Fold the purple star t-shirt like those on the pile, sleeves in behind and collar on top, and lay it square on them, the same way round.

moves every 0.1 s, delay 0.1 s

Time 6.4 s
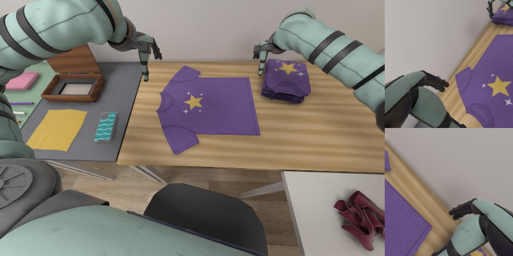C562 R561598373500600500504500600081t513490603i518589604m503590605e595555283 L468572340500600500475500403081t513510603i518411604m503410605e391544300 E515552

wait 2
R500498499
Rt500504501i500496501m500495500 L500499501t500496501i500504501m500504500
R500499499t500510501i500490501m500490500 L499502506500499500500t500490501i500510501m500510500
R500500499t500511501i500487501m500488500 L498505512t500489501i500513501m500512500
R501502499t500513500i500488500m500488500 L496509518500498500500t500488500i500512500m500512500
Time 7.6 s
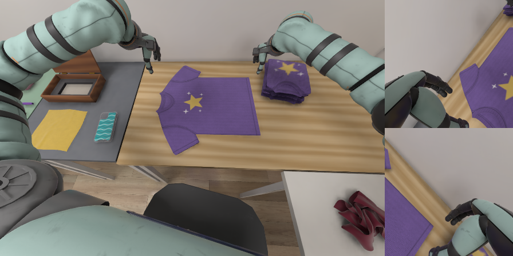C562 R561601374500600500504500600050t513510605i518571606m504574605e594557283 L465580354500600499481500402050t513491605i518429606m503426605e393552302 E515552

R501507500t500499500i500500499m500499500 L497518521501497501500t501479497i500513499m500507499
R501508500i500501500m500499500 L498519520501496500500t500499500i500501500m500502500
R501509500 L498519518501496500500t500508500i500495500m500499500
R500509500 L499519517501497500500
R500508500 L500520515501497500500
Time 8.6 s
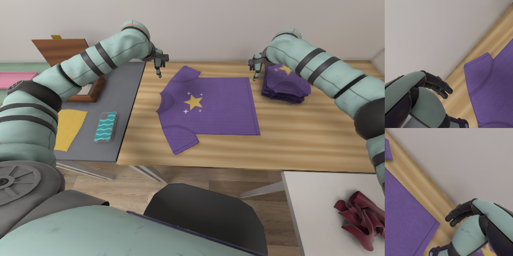C562 R561612375500600500504500600050t513508605i518571605m504570605e591562284 L463604375500600500493500400050t513491605i518429606m504429605e402567306 E515552

R501513500 L502525508500498500500
R500514500 L502525507
R500514500 L503524505501499500500
R501513500 L502521504
R500509499 L501516502501499500500
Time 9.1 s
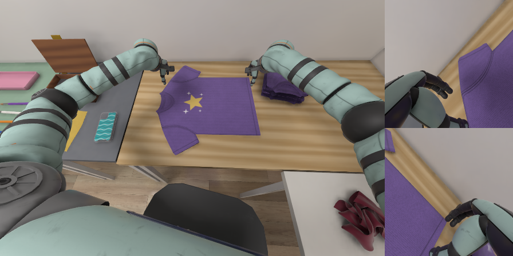C562 R561620376500600500504500600050t513508605i518571605m504570605e587566284 L464618380500600500495500400050t513491605i518429606m504429605e407574306 E515552

R500505499 L501510501
hold
R501499498
hold
hold
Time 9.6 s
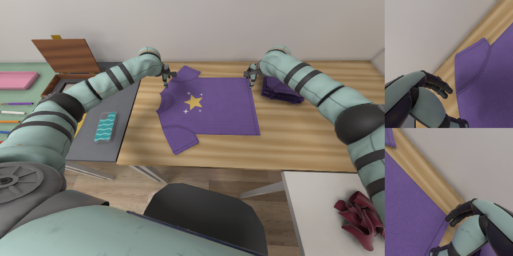C562 R561624377500600500504500600050t513508605i518571605m504570605e586568284 L465624381500600500496500400050t513491605i518429606m504429605e409577306 E515552

hold
hold
R500497497 L500497498
hold
R501497497 L501497498
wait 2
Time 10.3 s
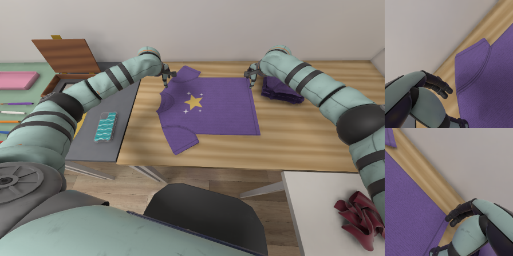C562 R561623376500600500504500600050t513508605i518571605m504570605e587568284 L465623381500600500496500400050t513491605i518429606m504429605e408577306 E515552

hold
R500501498 L500501499
R500504498 L500503499
R500505499 L500505499
R500506499 L500506499
R500506498 L501506499
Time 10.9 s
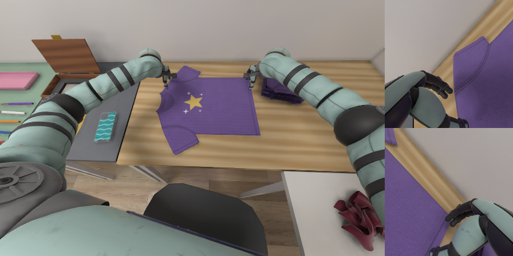C562 R561626377500600500504500600050t513508605i518571605m504570605e586569284 L465626381500600500496500400050t513491605i518429606m504429605e409578306 E515552

R499506498 L501506499
R500506499 L501506499
R501506499 L501506499
R500505498 L500505499
R500504498 L500504498
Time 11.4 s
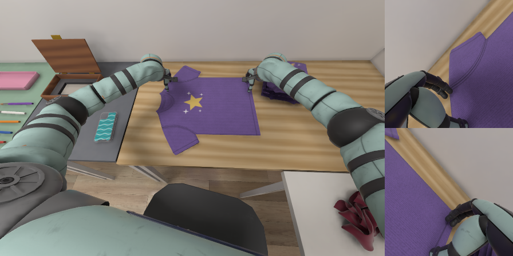C562 R561630377500600500504500600050t513508605i518571605m504570605e584571284 L465630381500600500496500400050t513491605i518429606m504429605e410580305 E515552

R500502498
hold
L500499499
hold
hold
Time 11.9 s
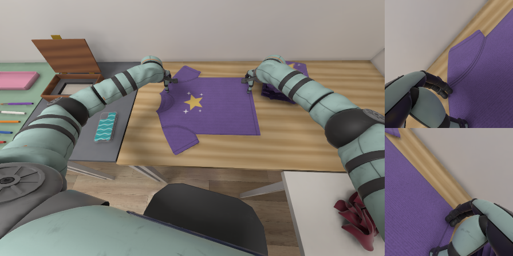C562 R561632377500600500504500600050t513508605i518571605m504570605e583572284 L465632381500600500496500400050t513491605i518429606m504429605e410581305 E515552

R500499498 L501499499
R500500498 L501500499
R501500498
R501500498 L500500498
R500501498 L500501498
R500501498 L500501499
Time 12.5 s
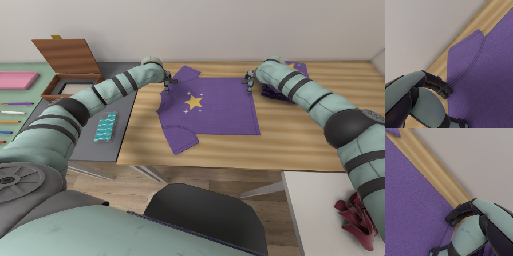C562 R561632377500600500504500600050t513508605i518571605m504570605e583572284 L465632381500600500496500400050t513491605i518429606m504429605e410581305 E515552

R500502498 L500502499
Lt500501500
R500502498500500500500m500501501
hold
Ri500499500
hold
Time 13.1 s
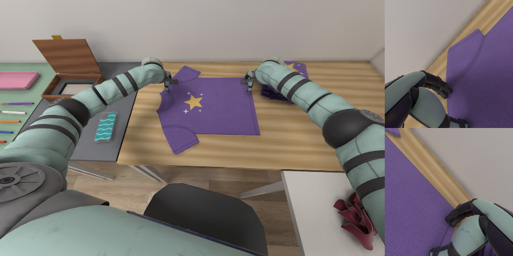C562 R561633377500600501504499600050t513508604i518571605m503571605e582572285 L465633381500600500496500400050t513491604i518429605m503429605e410581305 E515552

Rt500500499 Lt499502500i500501499
hold
Rt500502500i500497500m500498500 Lt500499500i500503500m500503500
Rt501514499i500491499m500495499 L500501499t500493500i500505500m500502500
Rt502527496i500483498m500491499 Lt501480497i500512499m500506499
Rt503532492i500480496m500489498 Lt502470493i499518497m500509498
R501502499t501519495i500487498m500491499 Lt502473493i499517497m500511498
Rt500504499i500494499m500494500 Lt501488497i500510498m500508499
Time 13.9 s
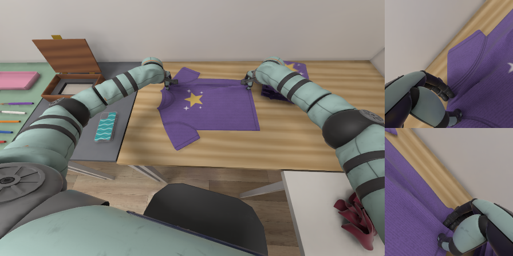C562 R561633377500600500504500600010t515534600i518554603m504560603e582572285 L465633381500600500496500400016t514470601i517444603m504438604e411581305 E515552

Rt499496503i500499501 Lt500501501i500503500m500505500
R500501497t499494503i500501501m500499501 L501500498t499505503i500500501m500502501
R501502497m500499501 L501501499t499506503i500499501
Rt499495502i500501501m500499501 Lt499505502i500499501m500501501
Ri500502501 L500501499499500500500t499505502i501498501
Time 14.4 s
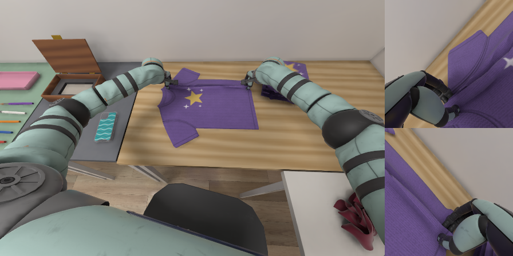C562 R561633377500600501504499600011t514531602i518553604m504556604e582572285 L465633381500600501496501400010t514469602i517448603m504444604e411582305 E515552

Rt499496501 L500502499
R500503498t499496501m500500501 Lt499504501i500498501
Rt499494501i500504501m500502501 L501502499t499506502i500496502m500498501
Rt499490501i500507501m500505501 Lt499511502i500492502m500495501
Rt500488501i500509501m500508501 Lt500513502i500489501m500493501
R501502499t500489501i500509501 L500502499t500513501i500490501m500493501
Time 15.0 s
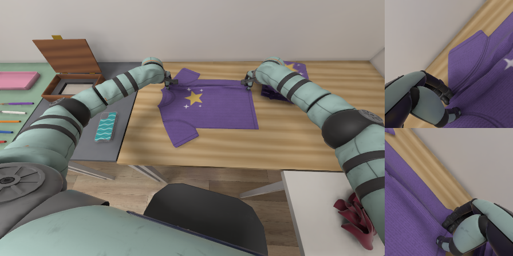C561 R561633378500600501504499600017t513526603i518555604m503556604e582572285 L465633381500600500496500400016t513473603i517447605m504443605e411582306 E515552

Rt500490501i500508501m500507501 L500502500t500511500i500491500m500495500
Rt500492501i500507501m500505501 L500502500t500510500i500493500m500496500
Rt500493501m500505501 Lt500508500
Rt500499501i500500501m500500501 Lt500501501i500500501m500502501
Rt500510499i500494499m500497500 Lt501487498i500507499m500504499
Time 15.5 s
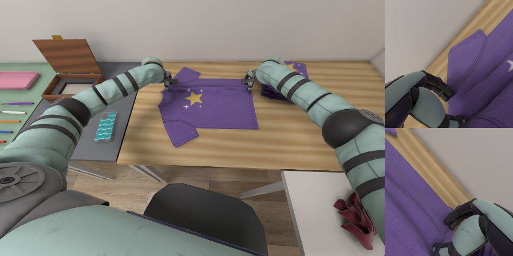C561 R561633378500600501504499600036t513515604i518564605m503564605e582572285 L465633381500600500496500400038t513486604i517436605m504436605e411581306 E515552

R500503498t501524494i500486496m500493498 Lt502472493i500516497m500509498
Rt503534487i499478493m500489496 Lt504462485i499524493m500512496
Rt503529488i499481494m500489497 Lt503471487i499520493m500511497
Rt502514494i500489497 Lt502485494i500513496m500508499
Rt501508498i500492499m500498501 Lt501491497i501509498m500504500
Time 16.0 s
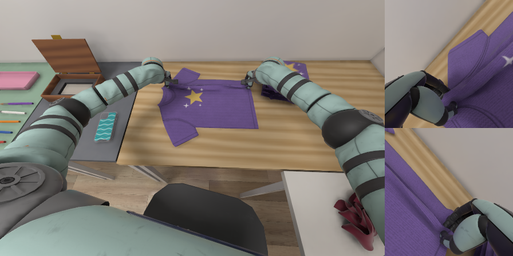C562 R561633377500600500504500600004t514536600i517551602m503554602e582572284 L465633381500600500496500400002t514462599i516449603m504447602e411581305 E515552

Rt501504499i500495499m500499501 Lt500497500i501506499m500502501
R500502498t500501500i500497500 L500502499t499500501i500505500
Rt500500501i500498500m500500501 L501502499t499502502i500503500m500501501
Rt499498501i500499500 Lt499503501i500502500
R500503498t499497501i500500501m500501501 Lt499502501i500501500
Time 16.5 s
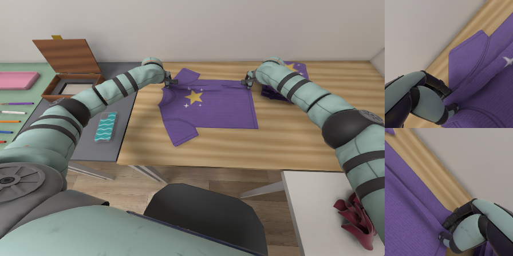C561 R561633377500600501504499600006t514533602i517551604m503552604e582572285 L465633381500600500496500400004t514466602i518449604m503449605e411582305 E515552

Lt499502501
Rt500496501i500501501 Lt499504501i500499500m500499500
Rt500494502i500504501m500502501 Lt499507502i500497501m500497501
Rt500492502i500505501m500503501 L500502499t499509502i500495501m500496501
R500503498 Lt499509501
Rt499492501i501506501m500503501 Lt499509501i500495501m500496500
Rt499492501m500503501 L501502499t500509501i500495501m500497500
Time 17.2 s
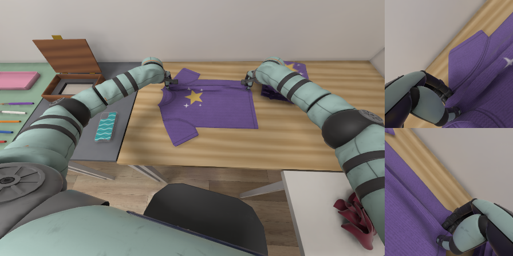C561 R561633378500600501504499600013t513528604i517552605m503554604e582572285 L465633382500600500496500400013t513472604i518447605m503446605e411582306 E515552

Rt499492501i501505501 Lt500508501
Rt500498501i500501501m500499501 Lt500502501i500499501m500502500
R501502499t501510498i499494499m500497500 L500502500t501488497i500507498m500504499
Rt503524491i499485494m500493497 Lt503474490i499516494m500508497
R500503498t504533483i499479490m500489495 Lt505465482i499522490m500511495
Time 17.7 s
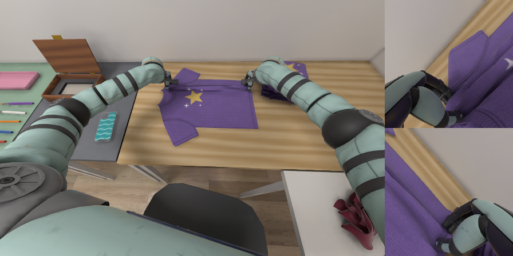C561 R561633378500600501504499600015t513526604i518553605m503554605e582572285 L465633381500600500496500400016t513475604i518447605m503446605e411581306 E515552

Rt503526486 Lt504474486
Rt504526485i499482492m501492497 L500500498m501507497
R500502498t504527485i498481492 Lt503474485i499518492
Rt504527484i498480491m501491497 L500501499t503473485i499520491m501507498
Rt504528484 Lt503473484m500508497
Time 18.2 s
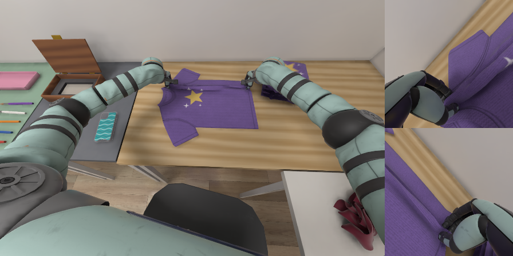C562 R561633377500600501504499600003t514534602i518549604m504549603e582572285 L465633381500600500496500400001t514465602i518451603m504452602e411581305 E515552

R500502498t503529483i498479490m500490496 Li499521490
L500502500t503472484i499522490m500508497
Rt504530483
Ri499478489m500490495 L500502499t504471483m500508496
Rt504530482 Lt503470482i498523489m500509496
Ri499477489m500489495 Lt503470482
L501502499i498523488m501509496
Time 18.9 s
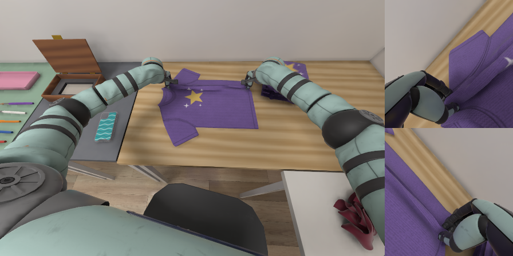C561 R561633377500600501504499600002t514534603i517549604m504548604e582572285 L465633381500600500496500400000t515466603i518452605m503454603e411582306 E515552

Rt504531482 L501502499t503469482i498523488
Lt503469481
Ri499477488m500489495
Rt504532481 Lt503469481i498524488
hold
L500501499m500509496
R501500499i499476488 L501498499
R501496498 L501495499t503468481i498524487
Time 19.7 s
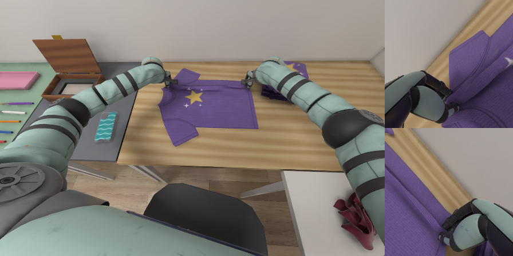C562 R561633377500600501504499600002t514534603i517548605m503548604e582572285 L465633381500600500496500400000t515466603i518452605m505455604e411581305 E515552

R501491498 L500489500500500501500m499509495
R501485498m501488494 L500484499m499510495
R501481497t504533480 L500480498t503467480i498525487
R500479497 L500479499
R500479498500501500500i498475487 L500479499
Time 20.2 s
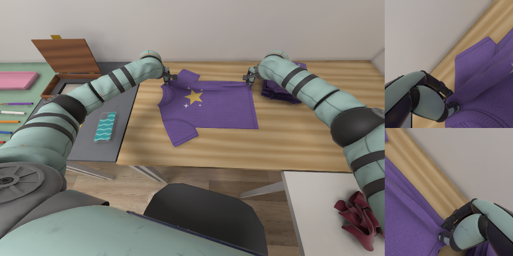C562 R561626377500600500504500600002t514534603i518548605m502547604e585570284 L464626381500600500496500400000t515465603i518452605m502457603e409579305 E515552

R500479499501501500500 L500479500501500500500t503467479i498526486
R500479499502501500500 L500479501503501500500
R500479498503501500500 L500479501503501500500
R500479498503501500500 L500479502503501500500
R500479499503501500500 L500479503503501500500
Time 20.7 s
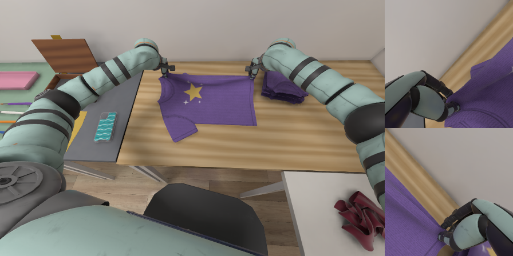C562 R561615377500600504506496600001t514534603i518548606m502547604e589566283 L464615382500600504495504400000t515465603i518452606m502458603e407575306 E515552

R500480499503501500500 L500480503503501500500
R500480499503501499500m502488494 L500480503503501500500
R500480499503500499500 L501479503503501500500
R500480499503501500500 L501479503503501500500
R500479499503501500500 L500479503503501499500
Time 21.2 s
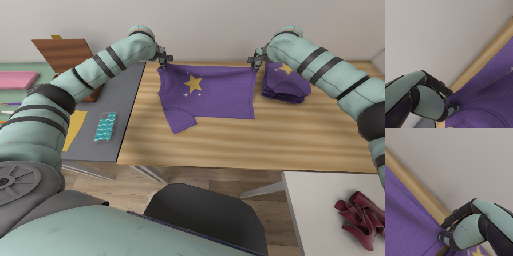C562 R561605377501600510507490599001t514534603i518548606m502547605e592562283 L464604384500600510493510401000t515465603i518452606m502458603e407571307 E515552

R500479499503501500500e503490501 L500479503503501499500
R500480499503501500500 L501480504504501500500
R501480499503501500500t504533480 L501480504504501500500
R500480500503501500500 L501479504503501500500
R500480500504502500500 L501479504503501500500
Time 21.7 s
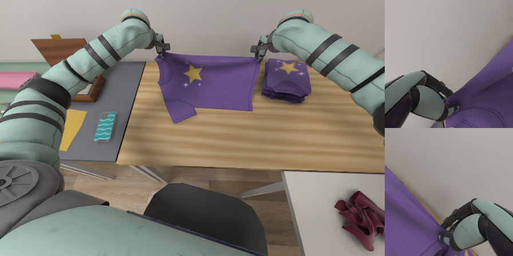C562 R561594378502599516509484598001t514534603i518548606m502547605e595557282 L465593387501599516491516402000t515465603i518452606m502458603e406567308 E515552

R500480499504502499500 L501480504504501499500
R501480499503501499500t504533480 L501481504504502499500
R501482500503501500500 L501482504503502500500
R500485500503501500500 L501484503503501500500i498527486
R500488499 L501487502
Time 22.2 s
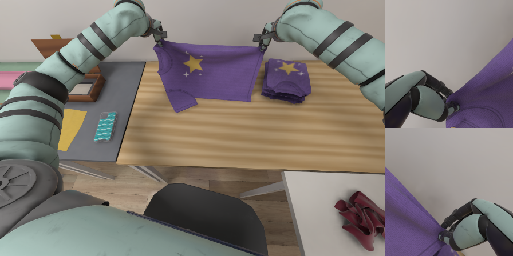C562 R561584379503598522512478597001t514534603i518549606m502547605e596554282 L465584390502598522488522403000t515465603i518451606m502458603e406563310 E515552

R500490499501500500500i497474486 L501490501502500500500m502508496
L500494500501500500500
L500497499
Rt504533480 Lm499509495
hold
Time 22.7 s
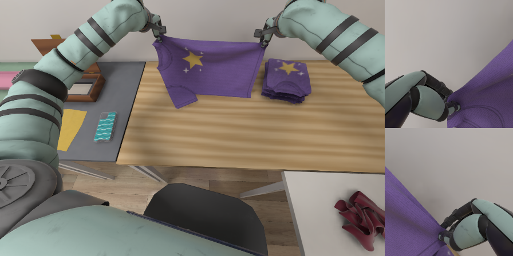C562 R561581379503597523512477596001t514534603i519549606m502547605e596552283 L465581391502597524488524404000t516465603i518452606m505457604e407562310 E515552

R501498498 Lt502466479
Li498527485
hold
Li498528485
hold
Lt502466479
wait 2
Lt502466478i498529484m502507496
hold
R500496499501501500500 L500496499
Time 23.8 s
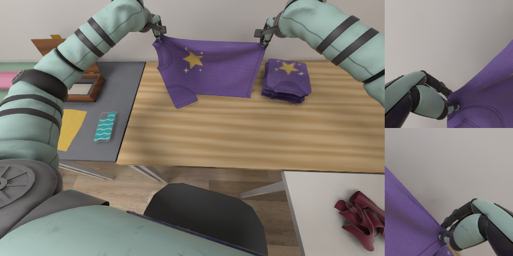C562 R561581379503597523512477597001t514534603i519549606m502547605e596552283 L465581391502597524488524404000t516464604i518451606m502460603e407562310 E515552

R500492499502501500500 L500492500501501500500
R500488499502501500500 L501488502502501500500
R500485499503501499500 L501485503503501499500
R501482500503501499500 L501482505503501499500
R501480501503502500500 L501480506504501499500
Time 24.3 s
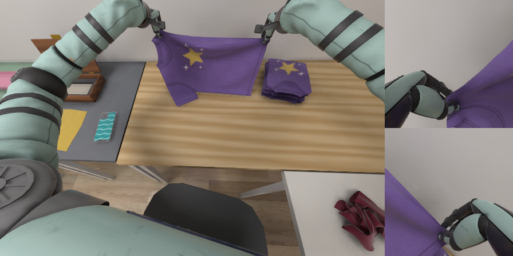C562 R561577379504596526513473595001t514534603i519549606m502547605e596551283 L465577393503597526487526404000t516464604i518451606m503460603e407561311 E515552

R501480501504502500500 L501480506504502500500
R500480501504501499500 L501480506504502500500e504491504
R500480502504501499500 L501481507504502499500
R500481503504502499500e495490503 L501481507504502499500
R501481503504502500500 L501481508504501499500
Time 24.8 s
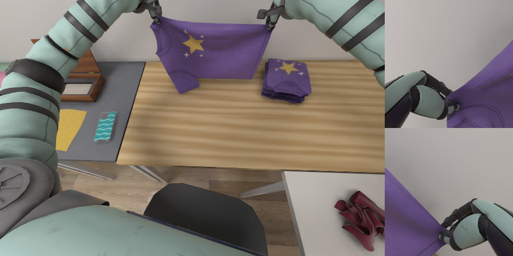C562 R561567381506594533515467593001t514535603i519549606m502547605e595547283 L466567397505594532484533407000t516464604i518451606m503460603e408556312 E515552

R501481502504502500500 L501482508504501499500
R501482503504502499500 L501482508504502499500
R501483503503502499500m503487493 L502482508504502499500
R501483504503501499500 L502482509503501500500
R500483504504501499500t504533480 L501483509503501500500
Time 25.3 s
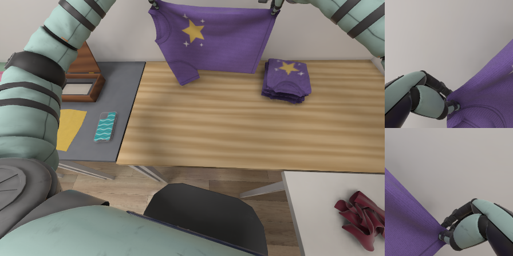C562 R561557384508592538519461590001t514535603i519549606m503548605e593542284 L466558403508592538482539410000t516464604i518451606m503460603e411553314 E515552

R501483505504502499500 L502483510504501499500
R501483505504502499500 L502483511504501499500
R501484506504501499500 L502483511504502499500
R501484507504501500500 L502483511504502499500
R501485507504502500500 L503484511504501499500
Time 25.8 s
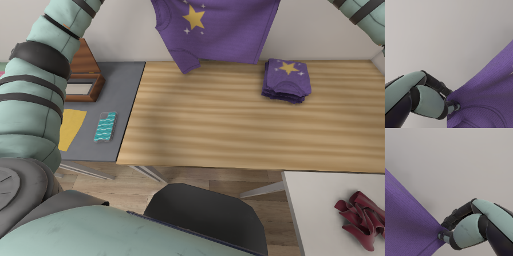C562 R561549388511589544520454587001t515535603i519549606m508548606e590539286 L467549410510590543480545413000t516464604i518451606m503460603e416550316 E515552

R501487506503502499500 L503486510504501500500
R501488504503501499500 L502489508503501500500
R501490503 L501491506503500499500
R501494501 L501493503
L501496500501500500500
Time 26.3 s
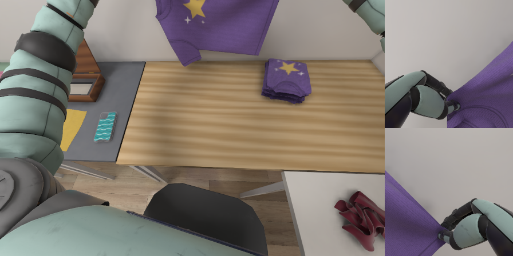C562 R562543392512587548521450584001t515535603i519549606m508548606e586536287 L468543416512587548479550416000t517463604i518451606m503460603e421547318 E515552

hold
hold
hold
hold
hold
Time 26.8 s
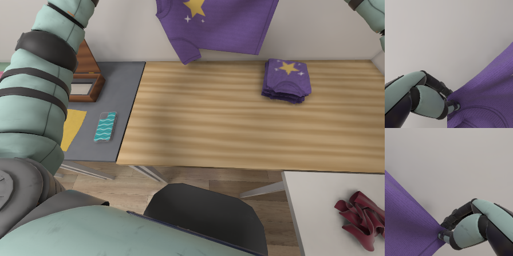C562 R562542393513587549521450584001t515535603i519549606m508548606e585536287 L468543417512586549479550416000t517463604i518451606m503460603e422547318 E515552

L500498497
hold
hold
L501498498
hold
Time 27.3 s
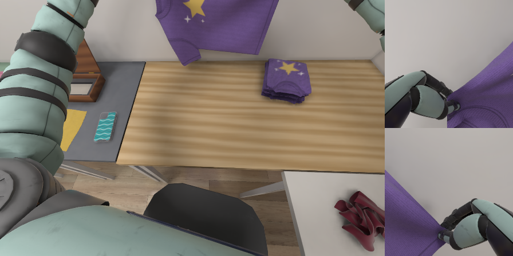C562 R562542393513587549521450584001t515535603i519549606m508548606e586536287 L468543416512586549479550416000t517463604i518451606m503460603e421547318 E515552

hold
hold
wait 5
R500501497 L500501497
R500505496 L500504495
R500509494 L499508493
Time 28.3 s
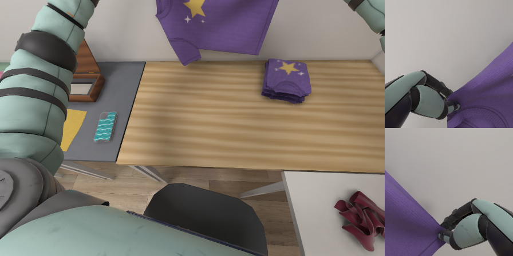C562 R562543392513586549521450584001t515535603i519549606m508548606e586536287 L468543416512586549479550416000t517463604i518451606m503460603e421547318 E515552

R499511492 L499510492
R498513491 L499512491499501500500
R498514489 L498513489
R498514487e509507496 L497514487
R498514486 L497513485
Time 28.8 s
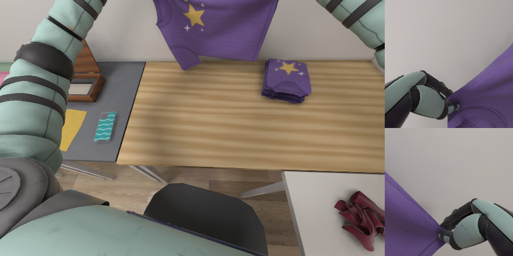C562 R561550389513586549521450584001t515535603i519549606m508548606e590541286 L467550412513587548478550416000t517463604i518451606m503460603e416552316 E515552

R497513484 L497512484
R496513483 L496512483
R496512482 L497512483
R497512482 L496512482
R496512482 L496512482
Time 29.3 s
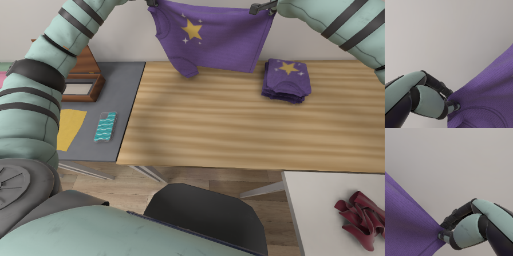C562 R559558381513586549521449584001t515535603i519549606m508548606e596546283 L465558405512587548478550416000t517463604i518451606m503460603e408557312 E515552

R496513483 L496512483
R497514483 L497512483
R496513484 L497513484
R496513484 L497513484
R497513484e505507495 L496513484e489504491
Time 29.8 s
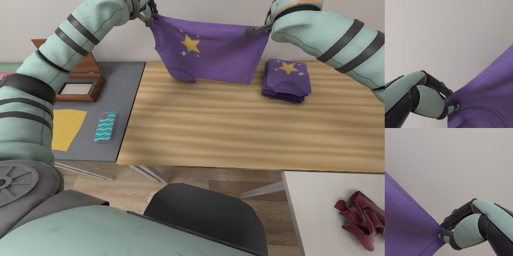C562 R556566372513586549521449584001t515535603i519549606m508548606e600552280 L463566396513587548478550416000t517463604i518451606m503460603e400562306 E515552

R497513484e505507495 L496513484
R497514484e504509496 L497513483
R497514484 L497513484
R497514484 L497513484
R496513484 L497513484
